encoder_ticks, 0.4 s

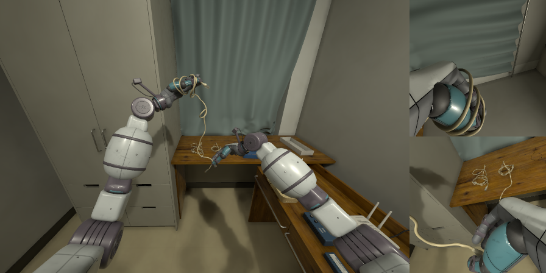R joints 70 32 -38 90 66 -70 65, 824 -57 350, -14 76 -63, 95 -8 -30, 24, tips 22 36 153, 30 80 155, 6 80 155. L joints 70 14 -11 96 81 -43 76, 805 33 768, -8 -91 41, -100 9 0, 0, tips 14 -49 154, 30 -59 154, 5 -62 155. Torso joints 519. Base. Head 0 23. Camera 179 0 769, 92 0 -39, 0 -100 0
2839,2407,1621,3077,2802,1247,2784,24,22,36,153,30,80,155,6,80,155,2849,2209,1920,3137,2972,1554,2917,0,14,-49,154,30,-59,154,5,-62,155,519,0,0,2048,2047,2308

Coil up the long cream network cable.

2839,2406,1620,3077,2802,1247,2784,15,22,42,153,30,74,155,6,74,155,2848,2209,1920,3137,2972,1554,2917,0,23,-67,149,29,-51,151,6,-57,152,519,0,0,2048,2048,2308
